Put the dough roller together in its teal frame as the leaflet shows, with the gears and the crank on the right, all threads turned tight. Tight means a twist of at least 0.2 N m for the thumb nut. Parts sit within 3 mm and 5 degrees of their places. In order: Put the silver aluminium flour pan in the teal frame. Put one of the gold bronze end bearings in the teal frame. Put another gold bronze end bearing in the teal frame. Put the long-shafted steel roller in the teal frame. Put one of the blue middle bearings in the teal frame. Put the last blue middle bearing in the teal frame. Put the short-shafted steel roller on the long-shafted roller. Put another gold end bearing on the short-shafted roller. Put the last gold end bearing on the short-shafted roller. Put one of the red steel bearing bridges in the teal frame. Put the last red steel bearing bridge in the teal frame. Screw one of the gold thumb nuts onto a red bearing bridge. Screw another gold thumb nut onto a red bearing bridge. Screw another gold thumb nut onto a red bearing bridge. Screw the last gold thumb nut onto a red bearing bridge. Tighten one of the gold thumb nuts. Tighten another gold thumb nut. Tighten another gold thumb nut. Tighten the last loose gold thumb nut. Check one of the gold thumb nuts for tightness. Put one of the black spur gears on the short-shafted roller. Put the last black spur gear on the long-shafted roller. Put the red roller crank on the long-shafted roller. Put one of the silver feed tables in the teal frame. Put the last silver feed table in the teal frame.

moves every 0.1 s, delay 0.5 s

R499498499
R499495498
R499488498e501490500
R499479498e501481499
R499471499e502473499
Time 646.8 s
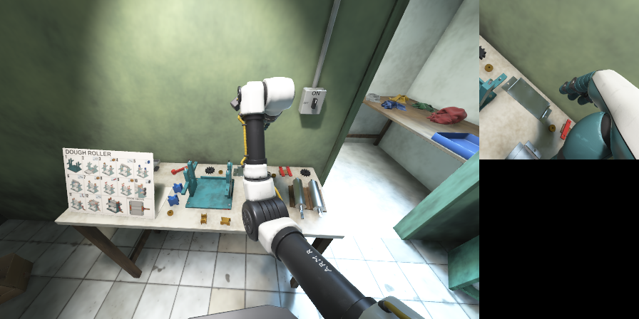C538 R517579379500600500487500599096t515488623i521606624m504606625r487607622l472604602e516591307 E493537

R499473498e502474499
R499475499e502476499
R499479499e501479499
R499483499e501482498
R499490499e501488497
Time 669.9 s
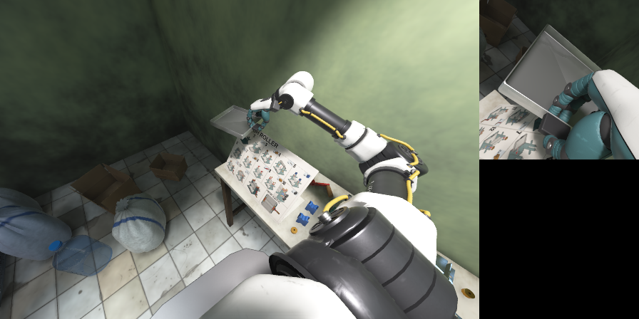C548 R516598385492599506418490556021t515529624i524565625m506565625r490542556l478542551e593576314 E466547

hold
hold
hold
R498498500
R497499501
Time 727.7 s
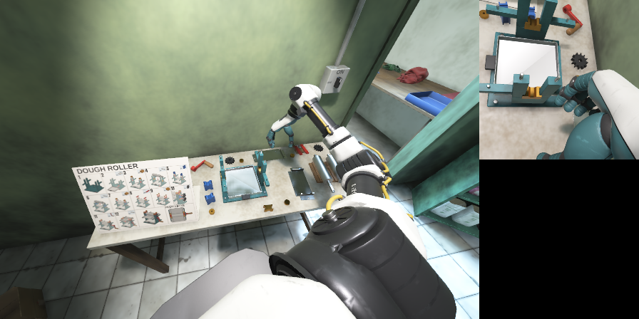C548 R547621384518594472408527530062t515508624i521585625m504585625r488586622l472588609e583586318 E466547

R515505502498518493500
R515505502498518493500
R514506502498518493500
R514507501498518493500
R515506501499519493500
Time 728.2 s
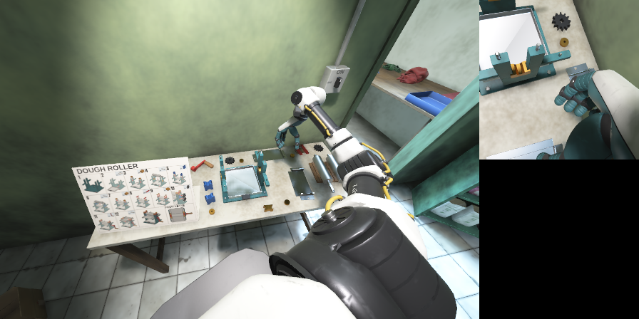C548 R556625386519590460426540555062t515508624i521585625m504585625r488586622l472588609e584586317 E466547

R515506501500519494500
R515505501500519494500
R514506500500518494500
R514506500500518494500
R513505500500517494500
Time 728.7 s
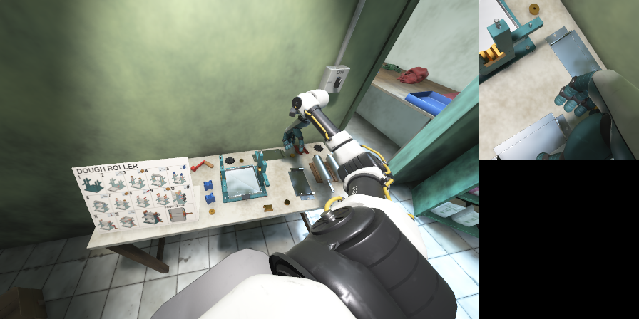C548 R564628387515586451453550573062t515508624i521585625m504585625r488586622l472588609e584587316 E466547

R508502499500511496500
hold
hold
R499498499501500500500
hold
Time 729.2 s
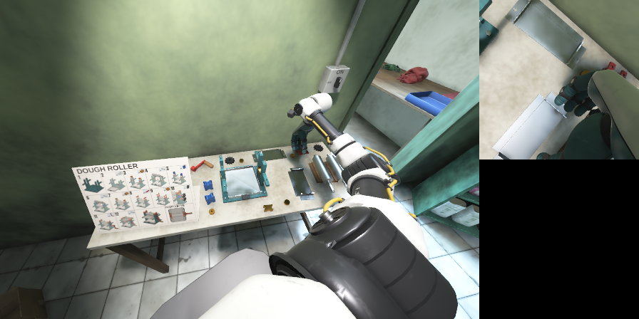C548 R571632388507584447485554583062t515508624i521585625m504585625r488586622l472588609e586587315 E466547

hold
hold
R505502498500507498500
R511505499501515495500
R514506499502519494500
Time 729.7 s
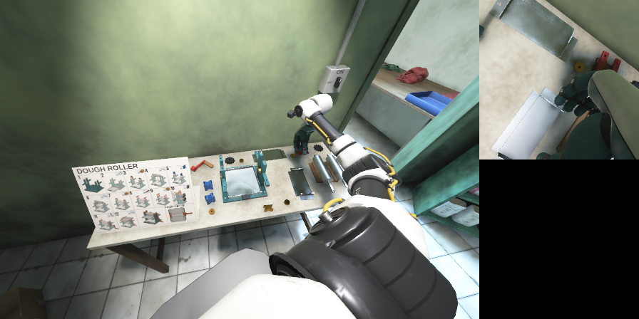C548 R573633388505585447492553584062t515508624i521585625m504585625r488586622l472588609e587587314 E466547

R514505499502519494500
R514505499502519494500
R514506498503519494500
R514506498503519494500
R514506498504518494500
R513506498504518495500
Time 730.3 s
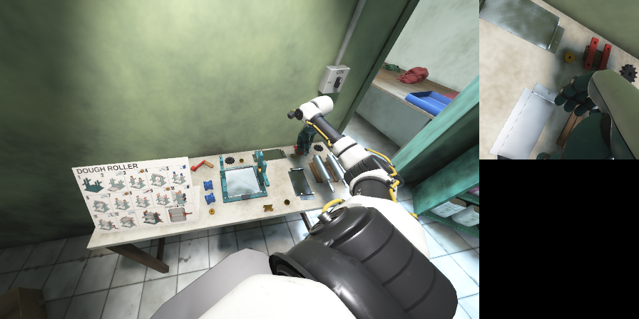C548 R576635388501585448509552585062t515508624i521585625m504585625r488586622l472588609e588587313 E466547

R514506497504518494500
R514506497504518494500
R514507497504518494500
R513506497505518494500
R513506496506518494500
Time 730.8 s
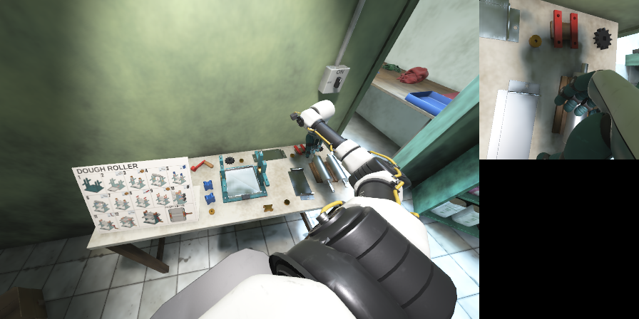C548 R583639389492588453542546578062t515508624i521585625m504585625r488586622l472588609e590586311 E466547

R514506496506518494500
R514507495506517494500
R514508495506517494500
R514508495507517493500
R515508495507517493500
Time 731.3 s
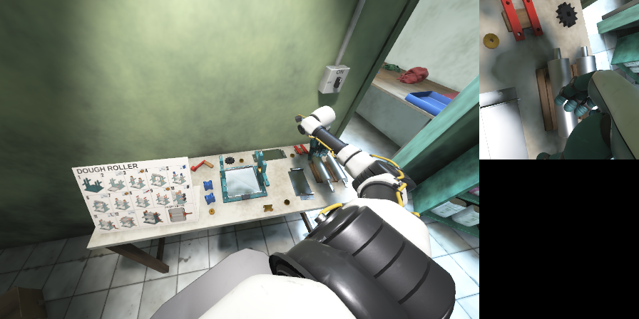C548 R591643389488592463570534563062t515508624i521585625m504585625r488586622l472588609e592587309 E466547

R515508495508517493500
R515508495508517493500
R515509493509516493500
R516511492509516493500
R516510493508515493500
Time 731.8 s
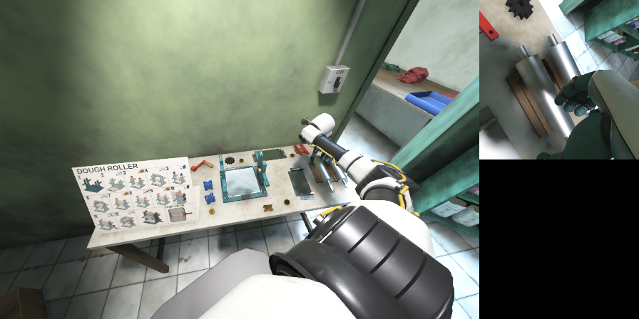C548 R599648388489597478589520541062t515508624i521585625m504585625r488586622l472588609e593589306 E466547

R509506495505510496500
R503501497
hold
hold
hold
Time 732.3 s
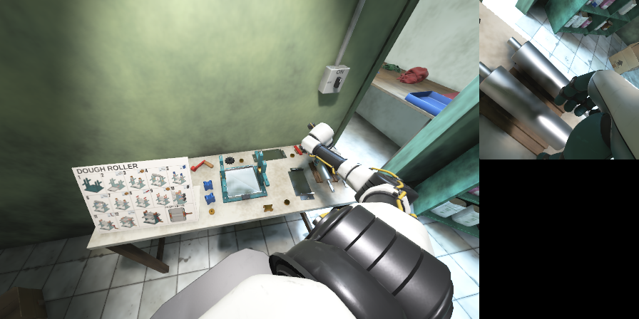C548 R607654386497600496599504514062t515508624i521585625m504585625r488586622l472588609e593593303 E466547

R505508509501501500500
R510518518502502500500
R506525516500501500500
R502523509498499499500
R499522502
